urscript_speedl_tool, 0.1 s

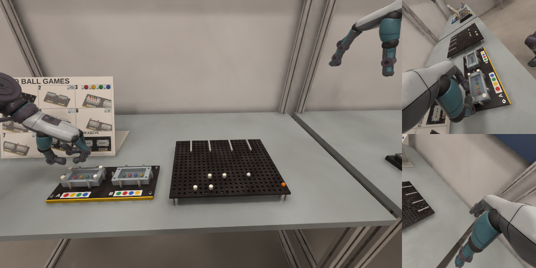R 455 108 565, 0 100 0, -39 0 92, 119, tips 21 -14 152, 30 130 154, 6 130 155. L -407 382 458, -5 100 -3, -96 -6 -26, 6, tips 24 -39 134, 26 -77 135, 9 -54 91. Base. Head -23 31. Camera 1246, 0 52 86, 100 0 0

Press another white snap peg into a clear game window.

speedl(in_tool([0.000, 0.000, 0.000, 0.00, 0.00, 0.00]), a=5) # right
rq_move(0) # right
set_thumb([0.000, 0.000, 0.000]) # right
set_index([0.000, 0.000, 0.000]) # right
set_middle([0.000, 0.000, 0.000]) # right
speedl(in_tool([0.092, -0.191, -0.033, 0.01, -0.01, -0.05]), a=5) # left
rq_move(240) # left
set_thumb([0.000, 0.000, 0.000]) # left
set_index([0.000, 0.000, 0.000]) # left
set_middle([0.000, 0.000, 0.010]) # left
set_base([0.000, 0.000, 0.00])
set_head([0.00, 0.00])
